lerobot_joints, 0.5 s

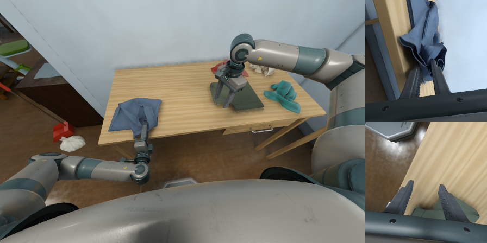R joints 82 54 -82 121 -94 94 -43, 513 -272 963, 0 0 -100, 94 33 0, 60. L joints 40 37 -108 130 -46 -101 9, 487 145 829, 97 0 -24, 24 0 97, 22. Torso joints 724. Base. Head -9 57. Camera 123 -11 1435, 53 -8 -84, -15 -99 0
{"right_j1.pos": 81.8, "right_j2.pos": 53.8, "right_j3.pos": -81.9, "right_j4.pos": 121.0, "right_j5.pos": -93.7, "right_j6.pos": 93.9, "right_j7.pos": -42.7, "right_grip.pos": 47, "left_j1.pos": 40.2, "left_j2.pos": 37.1, "left_j3.pos": -108.2, "left_j4.pos": 129.6, "left_j5.pos": -46.5, "left_j6.pos": -101.0, "left_j7.pos": 9.1, "left_grip.pos": 17, "t1.pos": 723.8, "forward.pos": 0.0, "left.pos": 0.0, "turn_left.pos": 0.0, "pan.pos": -8.7, "tilt.pos": 57.3}

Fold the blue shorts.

{"right_j1.pos": 81.8, "right_j2.pos": 53.7, "right_j3.pos": -81.9, "right_j4.pos": 120.8, "right_j5.pos": -93.7, "right_j6.pos": 93.9, "right_j7.pos": -42.8, "right_grip.pos": 47, "left_j1.pos": 40.7, "left_j2.pos": 37.5, "left_j3.pos": -107.7, "left_j4.pos": 131.1, "left_j5.pos": -46.1, "left_j6.pos": -101.4, "left_j7.pos": 8.1, "left_grip.pos": 44, "t1.pos": 723.5, "forward.pos": 0.0, "left.pos": 0.0, "turn_left.pos": 0.0, "pan.pos": -8.7, "tilt.pos": 57.3}
